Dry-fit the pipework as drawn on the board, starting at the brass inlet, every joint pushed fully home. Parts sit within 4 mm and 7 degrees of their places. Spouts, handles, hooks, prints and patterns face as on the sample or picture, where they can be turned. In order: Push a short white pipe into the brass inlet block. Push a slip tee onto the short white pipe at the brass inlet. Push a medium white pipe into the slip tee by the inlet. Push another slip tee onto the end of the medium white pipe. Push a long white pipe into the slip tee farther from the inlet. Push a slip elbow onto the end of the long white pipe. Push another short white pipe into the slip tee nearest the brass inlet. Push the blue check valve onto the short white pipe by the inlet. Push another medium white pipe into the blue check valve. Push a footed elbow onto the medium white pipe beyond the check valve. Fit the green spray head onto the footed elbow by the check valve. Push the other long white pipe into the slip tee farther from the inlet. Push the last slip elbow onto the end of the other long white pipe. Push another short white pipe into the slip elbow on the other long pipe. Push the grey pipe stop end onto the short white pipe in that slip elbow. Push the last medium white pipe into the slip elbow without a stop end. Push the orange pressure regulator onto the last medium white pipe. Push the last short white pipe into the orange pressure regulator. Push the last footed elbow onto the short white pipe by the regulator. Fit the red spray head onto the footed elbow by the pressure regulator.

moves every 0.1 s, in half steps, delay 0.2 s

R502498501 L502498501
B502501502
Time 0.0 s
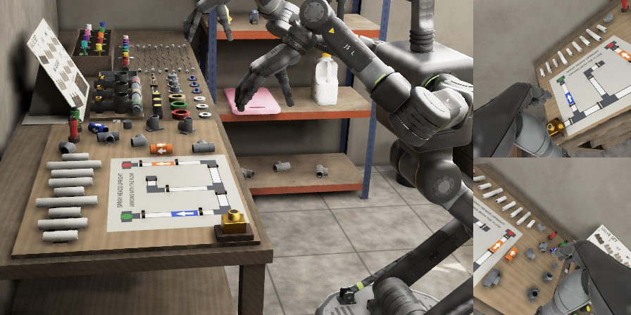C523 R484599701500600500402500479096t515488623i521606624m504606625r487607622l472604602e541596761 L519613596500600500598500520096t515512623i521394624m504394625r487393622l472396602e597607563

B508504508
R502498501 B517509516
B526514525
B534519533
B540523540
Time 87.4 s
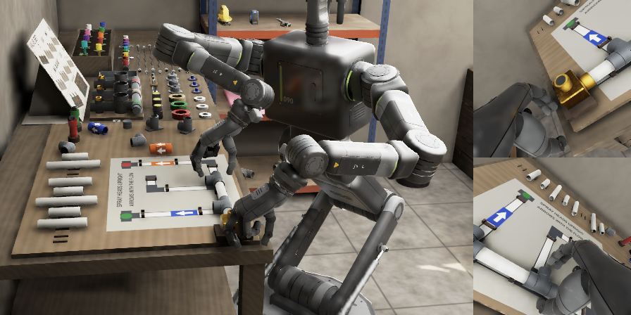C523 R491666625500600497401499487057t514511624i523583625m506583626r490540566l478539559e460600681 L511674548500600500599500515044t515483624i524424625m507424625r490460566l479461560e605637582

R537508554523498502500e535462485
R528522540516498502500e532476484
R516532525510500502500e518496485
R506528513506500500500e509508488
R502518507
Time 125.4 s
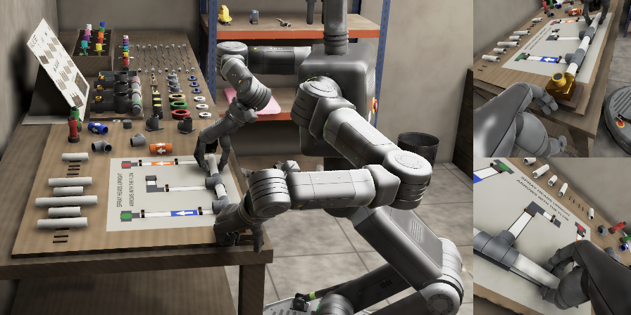C523 R489673645500600500401500490020t515530625i524565626m506564626r490541566l478539559e500621726 L508673543520594527581500441044t515483624i524424625m507424625r490460566l479461560e586634543

Rt504535483i497482492m499482491l501500497
Rt502521491i498488495m500490495r500500497
Rt500506498i499492497m500497499r500500497l501500498
Rt501504499i500497500m500500501l500500498
Rt500501501i500498501m500501502r500500497l500500498
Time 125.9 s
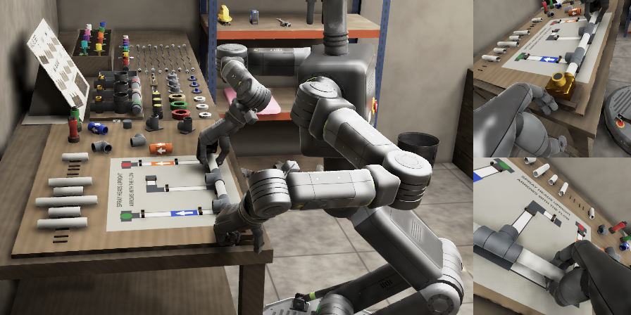C523 R489674645500600500401500490000t516546619i522555623m506551621r490541563l479539557e500622726 L508673543520594527581500441044t515483624i524424625m507424625r490460566l479461560e586634543

R499496502t500499501i500499501m500502502r500500497l500500498
R499490504t499498501i500499500l500501498
R499484504t499498501m500501501r500501498l500501498
R498478506t499498501m500501501
R498482510502498501500t500498501i501501501m500502501r500501500l500501500
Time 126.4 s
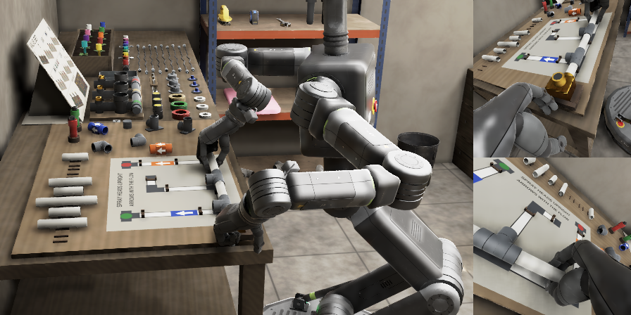C523 R489673645500600500401500490000t516542622i523556625m506553623r490540559l479540554e500621726 L508673543520594527581500441044t515483624i524424625m507424625r490460566l479461560e586634543

R498488512504496500500t500498501r500500502l500500502
R497496509504496500500r500500503
R498502506t500498501i499498500r500500503l501499503
R499504504t500496501i499503500m500505501r500500503
Rt500499500i500499499m500500501l500499502
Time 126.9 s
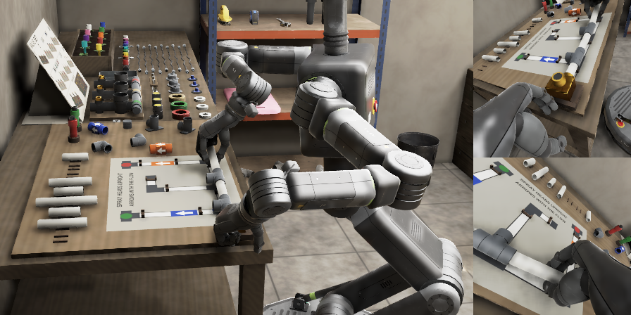C523 R489670646500600503401500488004t515538623i524558626m506555624r490541560l478541554e500619727 L508673543520594527581500441044t515483624i524424625m507424625r490460566l479461560e586634543

Rt500498500i500503500m500504501r500499502
Ri500502500l500500501
Ri500499500m500501500
R500502500497500501500t500499500i500501500m500502500l501500501
R500506500
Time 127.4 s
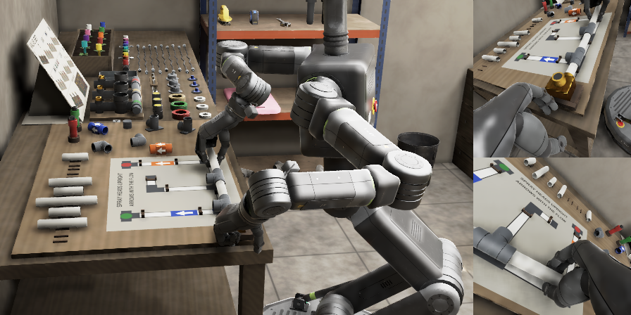C523 R489670646500600503401500488010t515535624i524560625m506559625r491540563l478539557e500620727 L508673543520594527581500441044t515483624i524424625m507424625r490460566l479461560e586634543

R501512498496502499500i500499500m500499500r500500501
R503514499496504499500i500501500m500501500
R503514499
R503510499498502499500
hold
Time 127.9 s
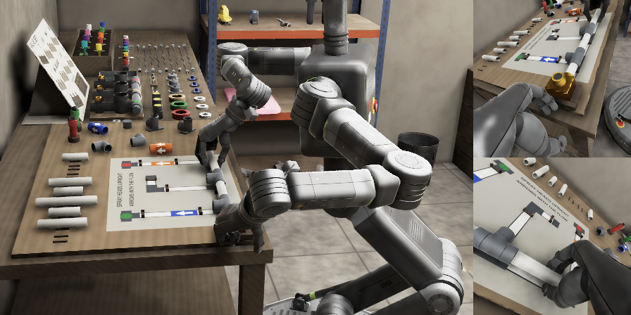C523 R489673646500600501401500489011t515534624i524560626m506560625r491540564l479539558e500621727 L508673543520594527581500441044t515483624i524424625m507424625r490460566l479461560e586634543

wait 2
Rt500499500i500501500m500501500
Rt500494500i500505500m500505500r499500501l500500501
Rt500489500i500510500m500509500r499500502l500500502
Rt500488500i500511500m500510500
Rt500490500i500509500m500508500r500500501
